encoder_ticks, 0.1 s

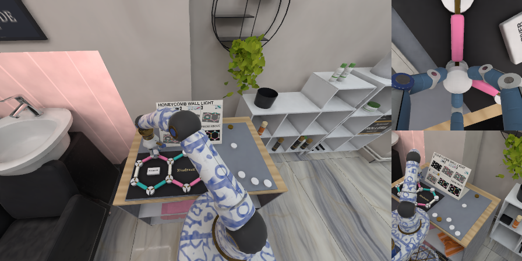R joints -32 50 13 76 -13 55 -72, 490 364 63, 0 0 -100, -50 86 0, 34, tips 0 -23 145, 22 13 145, -23 14 146. Torso joints 504. Base. Head -4 47. Camera 19 146 748, 68 -5 -73, -7 -100 0
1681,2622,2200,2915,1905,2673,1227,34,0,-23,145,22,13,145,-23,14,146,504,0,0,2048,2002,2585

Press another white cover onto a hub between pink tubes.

1682,2621,2200,2916,1905,2670,1227,19,0,10,125,-18,-10,113,19,-11,112,504,0,0,2048,2000,2584
